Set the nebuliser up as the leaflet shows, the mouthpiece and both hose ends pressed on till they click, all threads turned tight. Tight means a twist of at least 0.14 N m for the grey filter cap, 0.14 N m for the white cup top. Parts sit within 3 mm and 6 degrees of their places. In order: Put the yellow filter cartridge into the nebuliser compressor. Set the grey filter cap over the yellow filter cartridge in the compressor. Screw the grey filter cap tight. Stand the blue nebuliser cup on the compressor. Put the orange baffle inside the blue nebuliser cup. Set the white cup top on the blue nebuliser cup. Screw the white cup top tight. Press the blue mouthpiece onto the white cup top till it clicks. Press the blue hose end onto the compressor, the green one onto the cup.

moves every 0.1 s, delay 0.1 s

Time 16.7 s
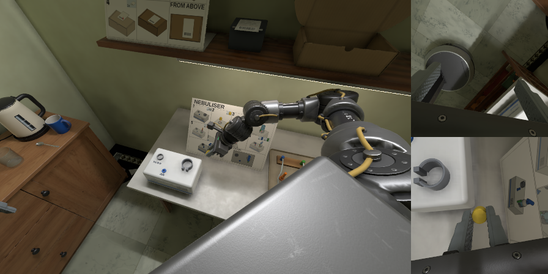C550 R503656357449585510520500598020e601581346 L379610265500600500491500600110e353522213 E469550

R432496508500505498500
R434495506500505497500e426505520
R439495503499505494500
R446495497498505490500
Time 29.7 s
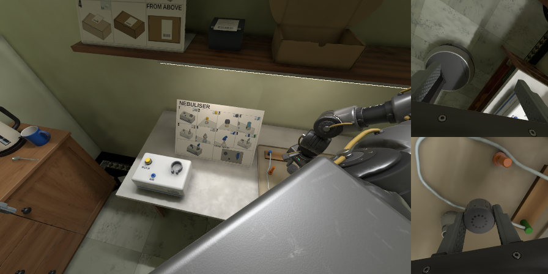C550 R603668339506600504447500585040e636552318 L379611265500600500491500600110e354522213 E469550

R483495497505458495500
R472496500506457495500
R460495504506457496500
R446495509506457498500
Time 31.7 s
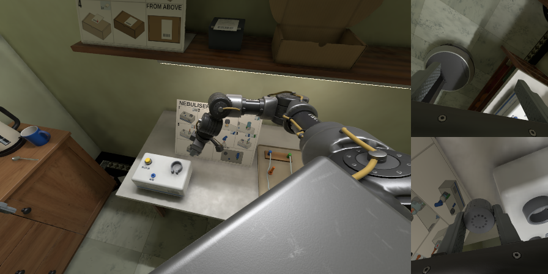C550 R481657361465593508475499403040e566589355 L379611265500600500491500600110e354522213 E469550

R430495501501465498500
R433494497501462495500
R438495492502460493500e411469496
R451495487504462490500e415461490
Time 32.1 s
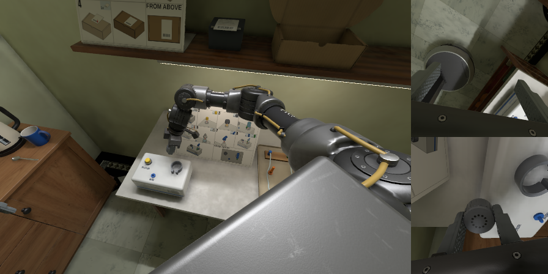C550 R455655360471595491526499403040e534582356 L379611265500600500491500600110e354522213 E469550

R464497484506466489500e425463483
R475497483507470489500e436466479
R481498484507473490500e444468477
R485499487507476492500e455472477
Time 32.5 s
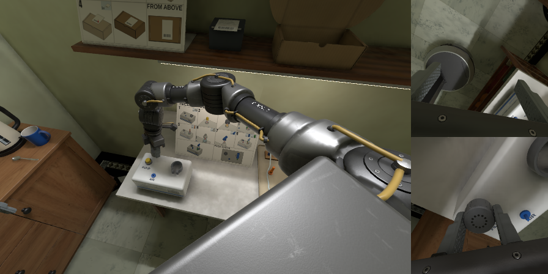C550 R443654354489599491564500423040e507568349 L379611265500600500491500600110e354522213 E469550

R486499488507479494500e463480478
R488500490506482495500e469489480
R489501491505485496500
R492501494504489497500
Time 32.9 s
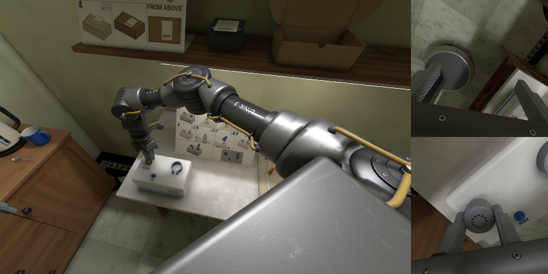C550 R438654349498600497582500442040e494562341 L379611265500600500491500600110e354522213 E469550

R494500496504492498500
R497501497502495499500
hold
hold
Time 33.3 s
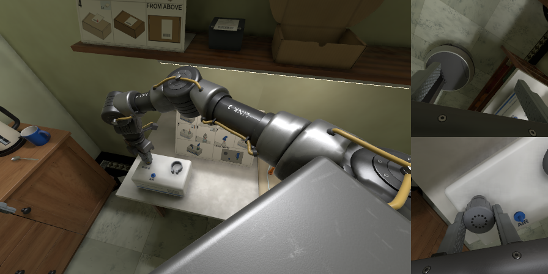C550 R436654348500600500586500449040e491561338 L379611265500600500491500600110e354522213 E469550

hold
R500501500
R500503500
R500505500
R500505500
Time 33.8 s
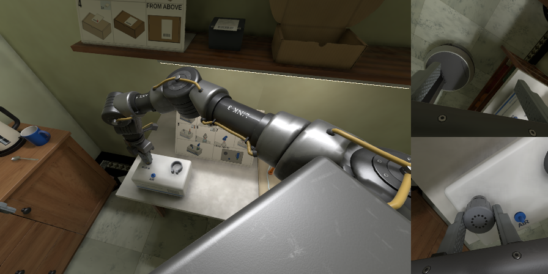C550 R436655348500600500586500449040e491562338 L379611265500600500491500600110e354522213 E469550

R500505500
R500505500
R500506500
R500506500
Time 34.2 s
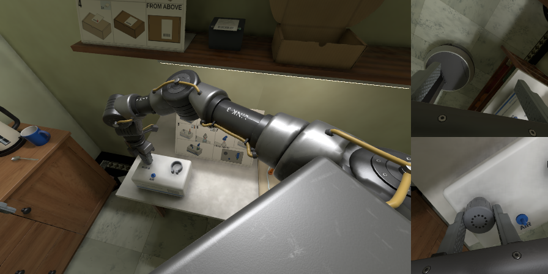C550 R436657348500600500586500449040e490564337 L379611265500600500491500600110e354522213 E469550

R501506500
R501505500
R500505500
R500505500
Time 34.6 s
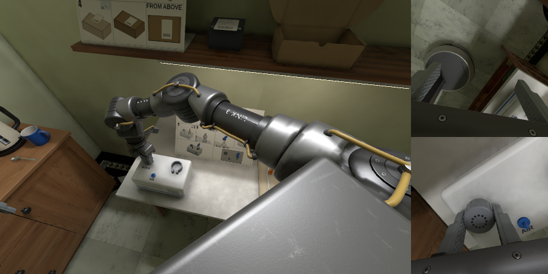C550 R436660348500600500586500449040e490565336 L379611265500600500491500600110e354522213 E469550

hold
R500500500
hold
hold
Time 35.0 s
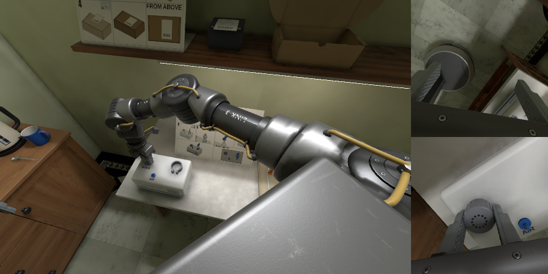C550 R436660348500600500586500449040e490566336 L379611265500600500491500600110e354522213 E469550

hold
hold
hold
R500500500500517500500
R500500500500535500500
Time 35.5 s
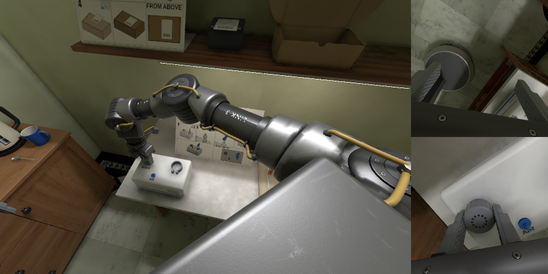C550 R436660348500600500582500443040e490566336 L379611265500600500491500600110e354522213 E469550

R500500500500549500500
R500500500500556500500e499507499
R500500500500558500500e498503499
R500500500500559500500e499500499
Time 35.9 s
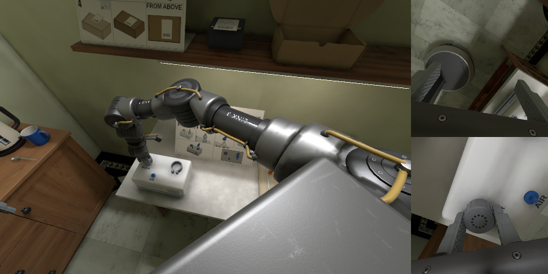C550 R436660348500600500534500406040e490568336 L379611265500600500491500600110e354522213 E469550

R501500500500559500500e499501500
R501500500500558500500e499499501
R501500500500559500500
R501500500500559500500e500499501
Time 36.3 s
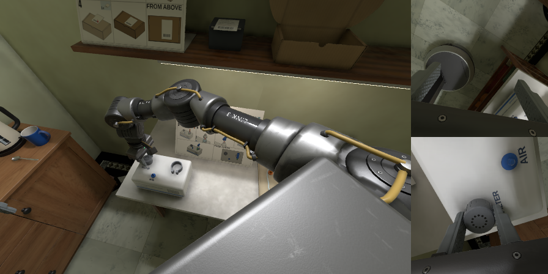C550 R436660348500600500447500415040e491569336 L379611265500600500491500600110e354522213 E469550

R501500500499559500500
R501500499499558500500e500499501
R501500499500559500500e500499501
R500500499500558500500e500498500
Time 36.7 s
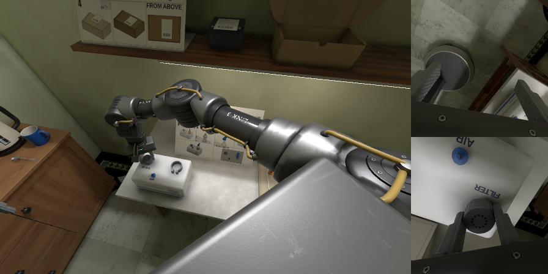C550 R436660349500600500405500470040e491569336 L379610265500600500491500600110e354522213 E469550

R500500499499559500500
R500500499500559500500e501501500
R500500499500560500500e501498500
R500500499500559500500e501497500
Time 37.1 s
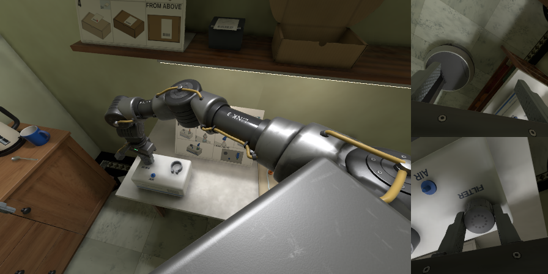C550 R436660349500600500417500556040e491568336 L379610265500600500491500600110e354522213 E469550

R500500499500558501500
R500500499500556501500e502503502
R499500499500551500500
R499500499500542500500e500497499
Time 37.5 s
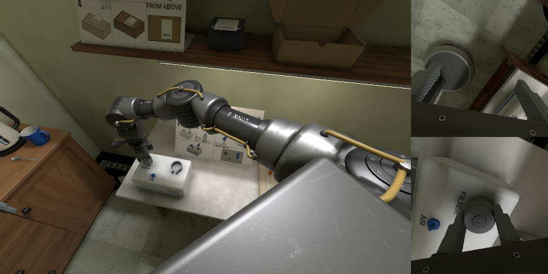C550 R436661348500600500479500598040e491570336 L379611265500600500491500600110e354523213 E469550

R499500499500526501500
hold
R499500500500502500500
hold
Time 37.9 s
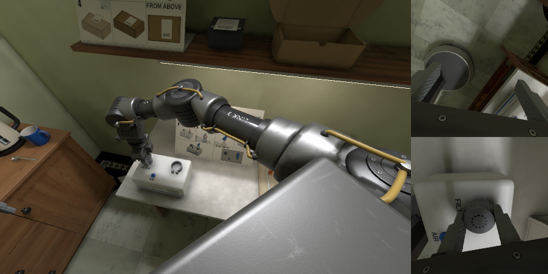C550 R436660348500600500502500600040e491569336 L379611265500600500491500600110e354522213 E469550

hold
hold
R499500500500500501514
hold
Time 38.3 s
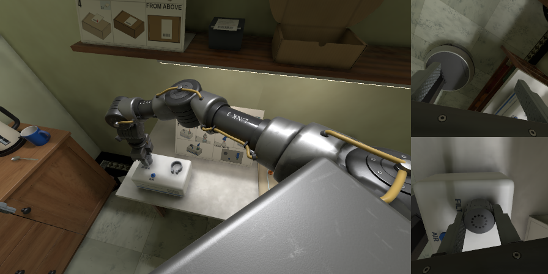C550 R436660348500600500502500600040e491569336 L379611265500600500491500600110e354522213 E469550

hold
hold
R501500500500491500500
R501500500500474500500
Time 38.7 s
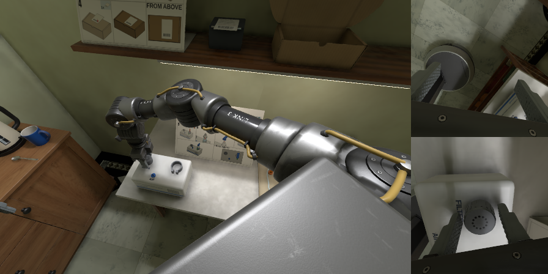C550 R436661348499600500501500600054e491569337 L379611265500600500491500600110e354522213 E469550

R500499500500458500500
R500499500500448500500
R500499501501444500500
R500500501501441500500e496485499
